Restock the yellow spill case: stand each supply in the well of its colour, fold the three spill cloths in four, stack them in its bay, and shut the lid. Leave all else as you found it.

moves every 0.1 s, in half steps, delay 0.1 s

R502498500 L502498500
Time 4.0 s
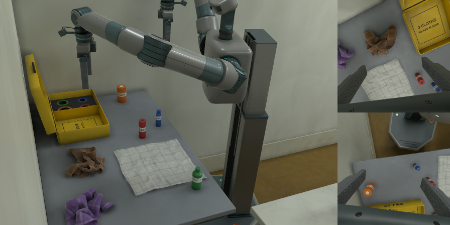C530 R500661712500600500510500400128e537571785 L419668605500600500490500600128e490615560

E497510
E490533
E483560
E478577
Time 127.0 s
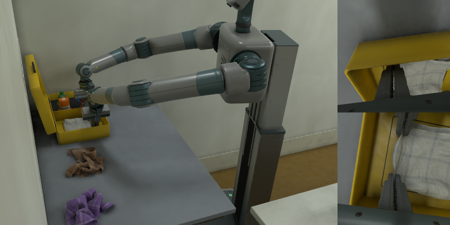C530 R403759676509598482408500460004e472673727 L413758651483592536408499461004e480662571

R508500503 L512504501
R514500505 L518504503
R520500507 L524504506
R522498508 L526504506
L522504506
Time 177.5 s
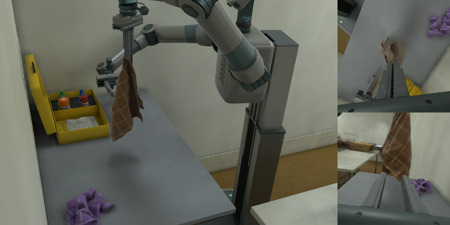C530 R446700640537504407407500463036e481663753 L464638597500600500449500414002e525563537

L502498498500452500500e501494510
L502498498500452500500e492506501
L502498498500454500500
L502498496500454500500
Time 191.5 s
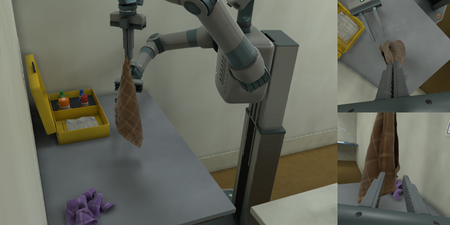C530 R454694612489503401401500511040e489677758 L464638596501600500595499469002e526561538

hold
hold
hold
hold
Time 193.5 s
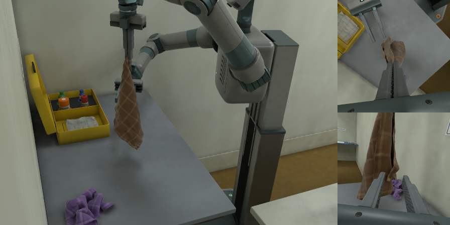C530 R454694612489503401401500511040e489677758 L464638596501600500595499469002e526561538

hold
hold
hold
hold
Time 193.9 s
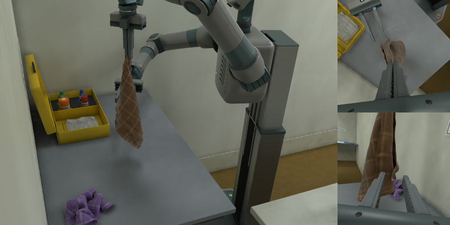C530 R454694612489503401401500511040e489677758 L464638596501600500595499469002e526561538

hold
hold
hold
hold
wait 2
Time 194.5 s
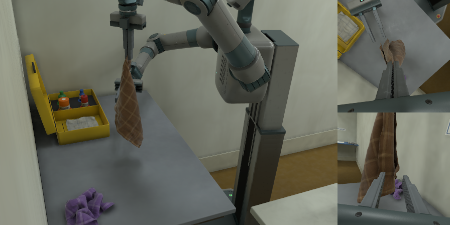C530 R454694612489503401401500511040e489677758 L464638596501600500595499469002e526561538

hold
hold
hold
hold
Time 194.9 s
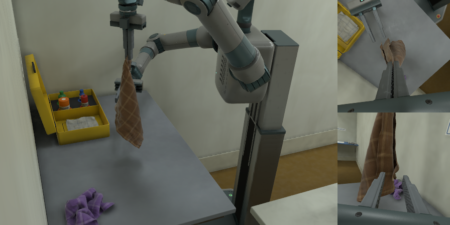C530 R454694612489503401401500511040e489677758 L464638596501600500595499469002e526561538

hold
hold
hold
hold
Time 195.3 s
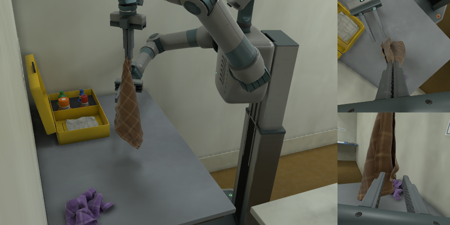C530 R454694612489503401401500511040e489677758 L464638596501600500595499469002e526561538

hold
hold
hold
hold
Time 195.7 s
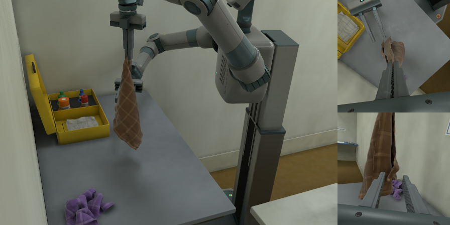C530 R454694612489503401401500511040e489677758 L464638596501600500595499469002e526561538

hold
hold
hold
hold
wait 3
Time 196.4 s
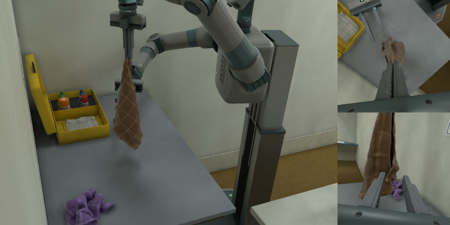C530 R454694612489503401401500511040e489677758 L464638596501600500595499469002e526561538

hold
hold
hold
hold
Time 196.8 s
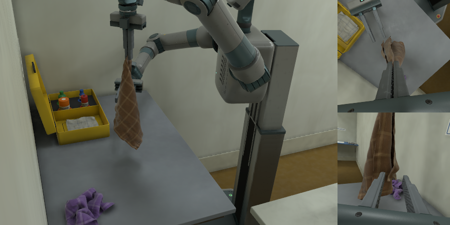C530 R454694612489503401401500511040e489677758 L464638596501600500595499469002e526561538

hold
hold
hold
hold
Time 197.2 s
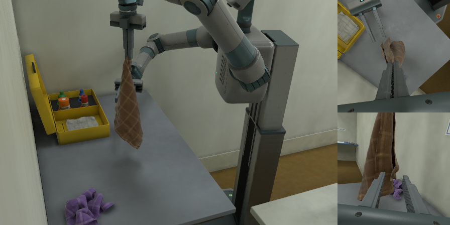C530 R454694612489503401401500511040e489677758 L464638596501600500595499469002e526561538

hold
hold
hold
hold
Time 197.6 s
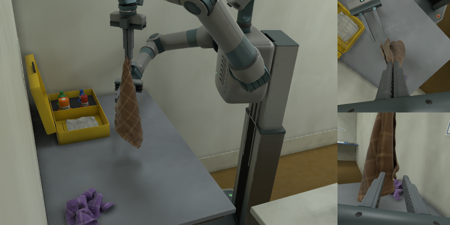C530 R454694612489503401401500511040e489677758 L464638596501600500595499469002e526561538

hold
hold
hold
hold
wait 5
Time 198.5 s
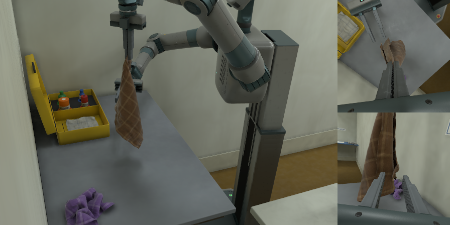C530 R454694612489503401401500511040e489677758 L464638596501600500595499469002e526561538

hold
hold
hold
hold
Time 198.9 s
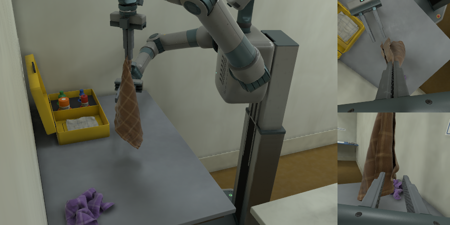C530 R454694612489503401401500511040e489677758 L464638596501600500595499469002e526561538

hold
hold
hold
hold
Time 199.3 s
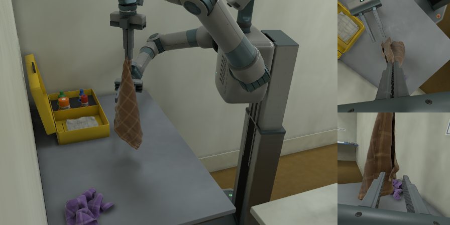C530 R454694612489503401401500511040e489677758 L464638596501600500595499469002e526561538

hold
hold
hold
hold
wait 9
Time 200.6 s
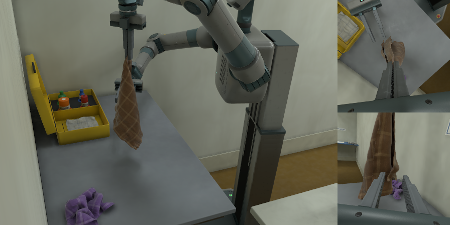C530 R454694612489503401401500511040e489677758 L464638596501600500595499469002e526561538

hold
hold
hold
hold
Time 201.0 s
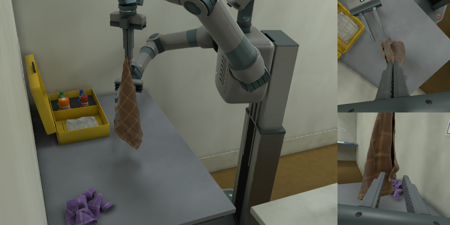C530 R454694612489503401401500511040e489677758 L464638596501600500595499469002e526561538

hold
hold
hold
hold
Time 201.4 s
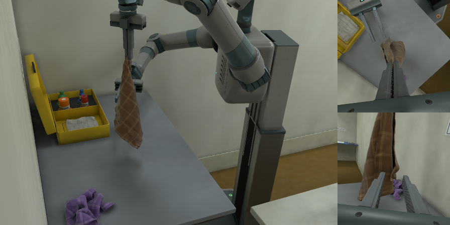C530 R454694612489503401401500511040e489677758 L464638596501600500595499469002e526561538

hold
R506498494
R509498489
R510500479
R506500472
R502502468
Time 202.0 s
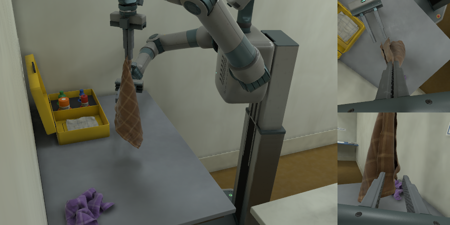C530 R455694611489503401401500511040e489678757 L464638596501600500595499469002e526561538

R498502468
R500500474
R501500480
R501498488
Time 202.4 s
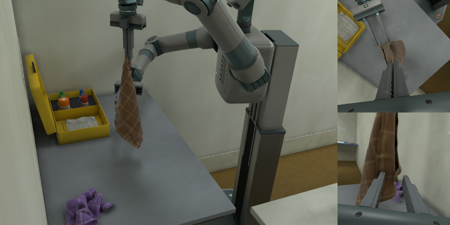C530 R455694605490503401401500510040e487680753 L464638596501600500595499469002e526561538

hold
hold
hold
hold
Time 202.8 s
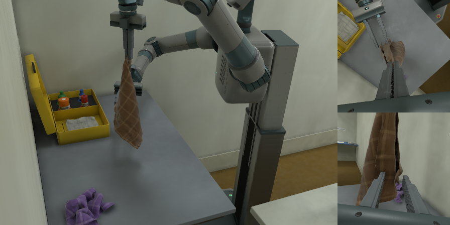C530 R455694604489503401401500511040e486680752 L464638596501600500595499469002e526561538

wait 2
R504500500500500500493
hold
R502498500500500500493
R502498498
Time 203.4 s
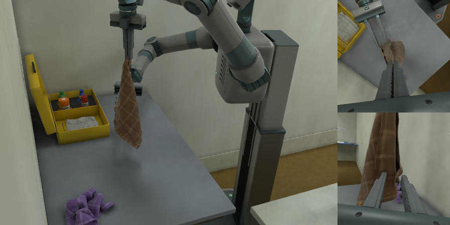C530 R455694604489503401401500511033e486680752 L464638596501600500595499469002e526561538

R502498498500500500493
hold
R502498500500500500493
hold
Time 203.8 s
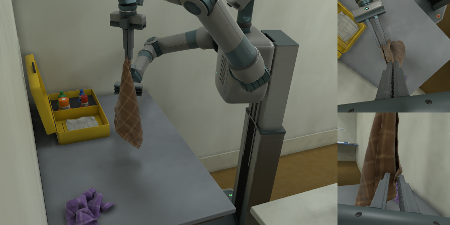C530 R455694604489503401401500511019e486680752 L464638596501600500595499469002e526561538

R502498500500500500496
hold
R502498498500500500497
hold
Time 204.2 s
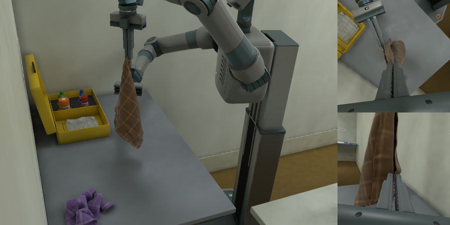C530 R455694604489503401401500511006e486680752 L464638596501600500595499469002e526561538

hold
hold
R504498500500500500497
hold
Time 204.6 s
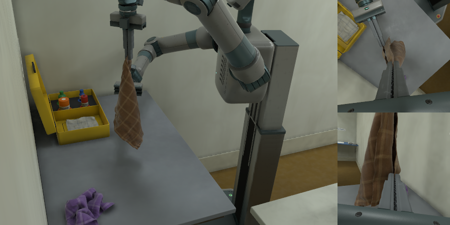C530 R454694604490503401401500511002e486680752 L464638596501600500595499469002e526561538

hold
R502498500500500502504
hold
hold
hold
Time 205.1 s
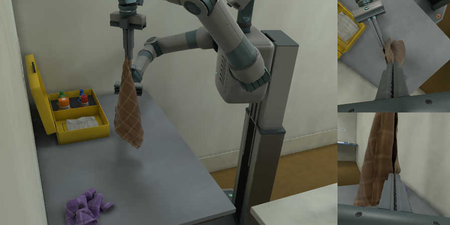C530 R455694604490503401401500510002e486680752 L464638596501600500595499469002e526561538

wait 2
R500496500506498498500 L502502494500508502500
R496494504512494499500 L503508488500518502500
R491492507520492499500 L501512482500530500500
R489492511524490500500 L502516476500538500500
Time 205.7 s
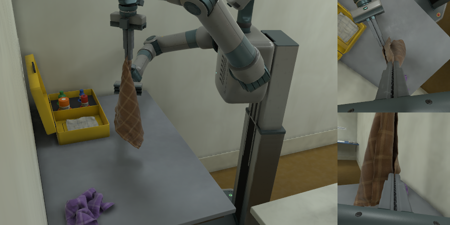C530 R454694604491505401400500509002e485677752 L464638596500600499594500466002e526562537

R489490513528490502500e457352487 L502516474500542500500
R489490515528490502500e461342481 L504516474500544500500
R489488515530490502500e466342471 L504516474500544500500
R489488515530490500500 L504518476500544500500
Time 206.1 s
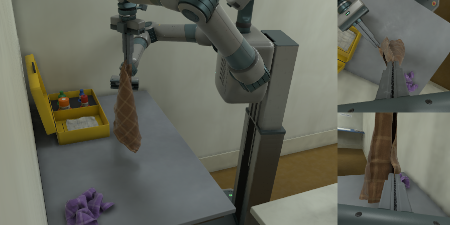C530 R452693606496519402400499504002e478656751 L464641592500600499584500446002e525566532

R487488515530490500500 L502518476500544500500
R487488515528490500500 L502518476500546500500
R487488513528490500500 L502518474500546500500
R489486513528490500500 L504518476502546500500
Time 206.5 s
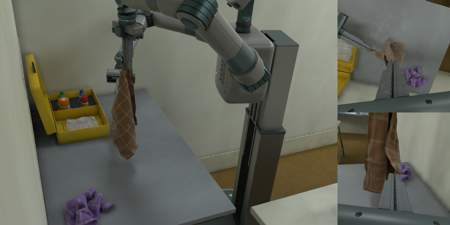C530 R450691609501534406400498498002e475632745 L464644588500600499567499426002e523570527

R489484513528490500500 L504518476500544500500
R491484511530488502500 L504516476500544500500
R489484511530488502500 L502518476500544500500
R491484511530490502500 L502518476500544500500e494526475
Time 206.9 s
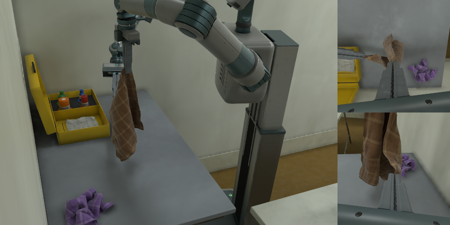C530 R448689611507549413400499492002e475612736 L464648584500600500546500411002e522575522

R491486509528492504500 L502520476500544500500e494526477
R493486508528492506500e513428437 L502520476500544500500e496526478
R493488508527492508500e512440441 L504520478500544500500
R495488510527492508500e512448445 L502520478500544502500
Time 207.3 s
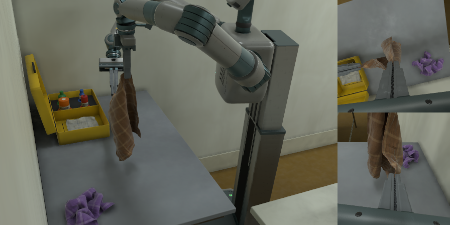C530 R446687612510562422401499486002e477597725 L464651580500600500522500403002e522579518

R493488510527494508500e512450443 L502520478500544500500
R495488508528494506500e514456445 L502520476500544500500
R496486506528494506500e514460443 L502520476500544500500
R496484506527492508500e512464445 L504522476500544500500
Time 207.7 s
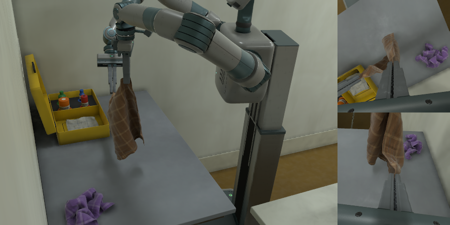C530 R445686614510574434402497482002e480587716 L464655576500600500497500400002e522583514

R496484506527492508500e512468447 L502522478500544500500
R493482508527492508500e510472449 L502524478500544500500
R495484508527492508500e510478449 L502524478500546500500
R493482508527492508500e508482450 L502524478500546502500
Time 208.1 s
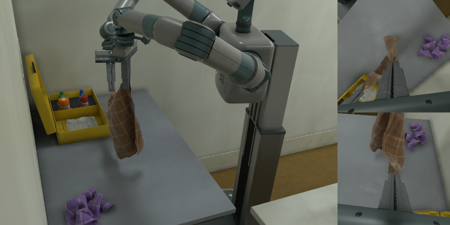C530 R443683615510584446403497477002e482581708 L464659572500600500472500404002e522588510

R496484506527492508500e507486452 L504524478500544502500
R496482506527494508500e505490454 L504524478500544500500
R495482508527494508500e503494456 L501524480500544500500
R493482508527494508500e501498456 L501524480500544500500
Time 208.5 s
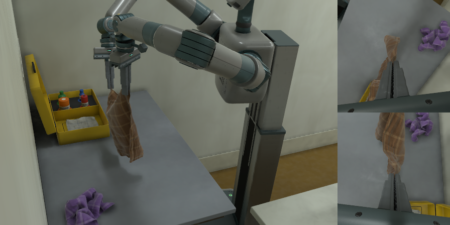C530 R442681615508592461404497472002e484577701 L464663568500600500448500414002e522593506

R493482510528492506500e499502458 L502526478500544500500
R493482508528492506500e497504458 L501524480500544500500
R495482510528492506500e495508460 L502526478500544500500
R495480508527494508500e495510460 L502524478500544500500
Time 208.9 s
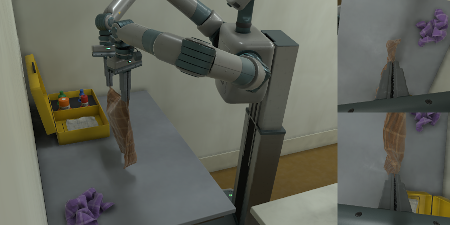C530 R441678616506597476405498468002e485576694 L463667564500600500428500430002e522598502

R495480510527494508500e495512462 L503524480500544500500
R495480508527492508500e493514461 L503524480500544500500
R495484508524494506500e493514465 L503520484500538502500
R496488506518496505500e492514473 L501514488500528500500
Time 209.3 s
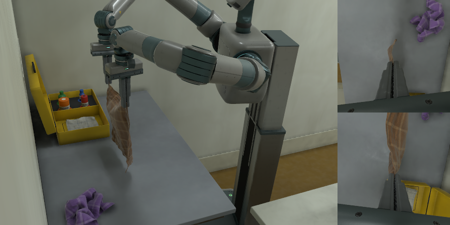C530 R439675617502600492407499464002e485577688 L463672560500600501413500450002e523602499

R498492506 L500508494498516500500
L502502498498508500500
R502496504502498500500
hold
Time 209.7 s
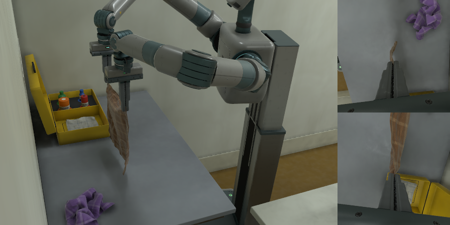C530 R438674618500600500407500463002e485578685 L463674558500600500408500462002e523604498

R504498502
L502498502
hold
hold
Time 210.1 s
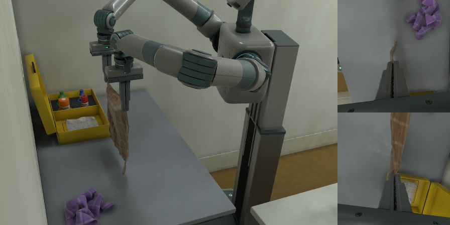C530 R439674618500600500408500462002e485578685 L463674558500600500407500462002e524604498

hold
hold
hold
R502498506 L502496506
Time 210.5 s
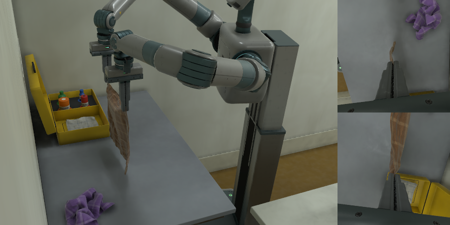C530 R439674618500600500408500462002e485578685 L463674558500600500407500462002e524604498

hold
hold
hold
R504498504
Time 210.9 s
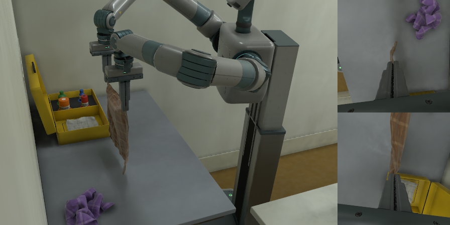C530 R439674618500600500408500462002e485578685 L463674559500600500407500462002e523604498

hold
hold
hold
hold
R502498502
